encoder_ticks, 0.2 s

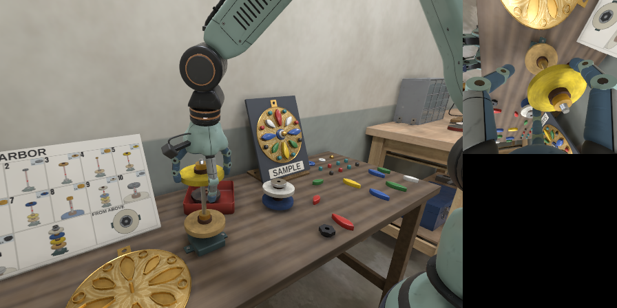R joints -38 13 114 -24 40 64, 379 244 211, 22 -4 -97, 96 -17 22, 106, tips 0 -55 149, 59 26 148, -58 26 148. Torso joints 263. Base. Camera -69 425 440, 82 -46 -33, -49 -87 -1
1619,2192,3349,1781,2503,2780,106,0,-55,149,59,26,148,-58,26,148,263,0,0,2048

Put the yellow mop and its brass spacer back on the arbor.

1623,2227,3369,1751,2450,2813,91,0,-55,149,40,23,149,-39,23,149,263,0,0,2048
